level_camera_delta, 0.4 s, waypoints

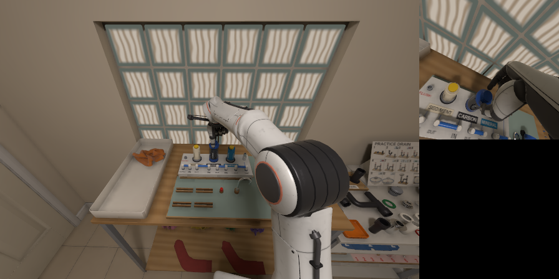R 26 501 682, 0 100 0, 19 0 98, 29, tips 20 32 176, 22 102 178, 9 63 97, -14 57 87, -31 57 78. Base. Camera 697, 0 58 81, 100 0 0

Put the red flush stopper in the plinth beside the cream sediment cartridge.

R501477494500499500499t501500501i499499500m500499509r500500506l501499506 B500500500
